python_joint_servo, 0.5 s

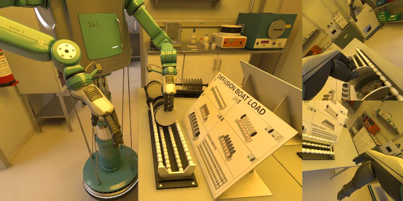R joints 85 56 -113 106 36 -48 79, 487 -274 213, 0 0 -100, 100 0 0, 96, tips 15 -12 123, 21 106 124, 4 106 125. L joints 39 21 -59 86 37 -49 8, 484 26 148, 6 -6 -100, -71 70 -9, 0, tips 15 -40 124, 21 -52 125, 4 -53 124. Torso joints 519. Base. Camera 818 -456 517, -57 65 -50, 75 66 1
right.servo_j([1.475, 0.969, -1.979, 1.856, 0.631, -0.841, 1.371])
right.gripper.move(0.096)
right.move_thumb(0.015, -0.012, 0.123)
right.move_index(0.021, 0.106, 0.124)
right.move_middle(0.004, 0.106, 0.125)
left.servo_j([0.676, 0.364, -1.028, 1.498, 0.641, -0.862, 0.141])
left.gripper.move(0.000)
left.move_thumb(0.015, -0.040, 0.124)
left.move_index(0.021, -0.052, 0.125)
left.move_middle(0.004, -0.053, 0.124)
torso.move(0.519)
base.move(0.000, 0.000, 0.000)

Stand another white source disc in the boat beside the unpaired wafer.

right.servo_j([1.475, 0.969, -1.979, 1.857, 0.630, -0.842, 1.371])
left.servo_j([0.675, 0.329, -1.041, 1.433, 0.622, -0.869, 0.144])
left.move_thumb(0.016, -0.049, 0.121)
left.move_index(0.021, -0.046, 0.123)
left.move_middle(0.005, -0.050, 0.124)
